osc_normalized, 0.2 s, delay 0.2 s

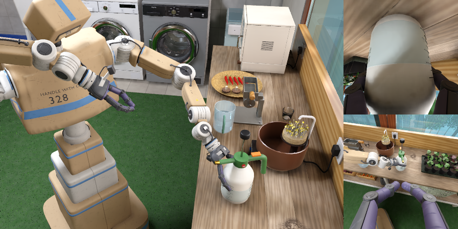R 439 77 454, 44 63 -64, 82 -57 0, 3, tips 0 -10 146, 0 9 147. L 669 402 94, 81 15 -57, -18 98 1, 109, tips 0 61 147, 0 -65 147. Camera 1223 -323 1081, -64 47 -61, 59 81 -1

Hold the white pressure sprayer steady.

[-0.008, -0.006, 0.004, 0.000, 0.000, 0.000, 0.95, 0.000, 0.000, 0.000, 0.000, 0.000, 0.000, -0.138, -0.185, 0.085, 0.000, 0.000, 0.000, -0.50, 0.000, 0.000, 0.000, 0.000, 0.000, 0.000]
